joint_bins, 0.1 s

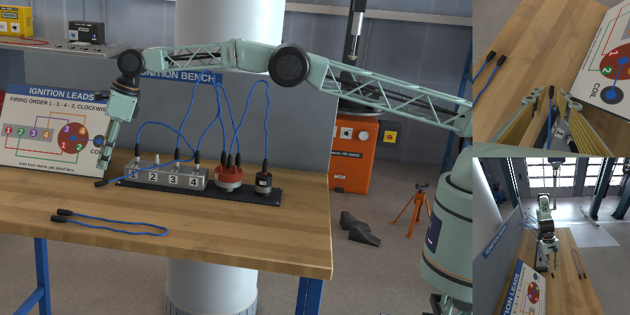R joints -4 73 26 4 64 -17, 1226 102 101, 28 8 -96, 34 -94 1, 34. Torso joints 162. Base. Camera 604 1558 692, 12 -93 -34, -99 -15 7

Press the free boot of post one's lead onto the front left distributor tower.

128 129 127 128 128 128 49 128 128 128 128
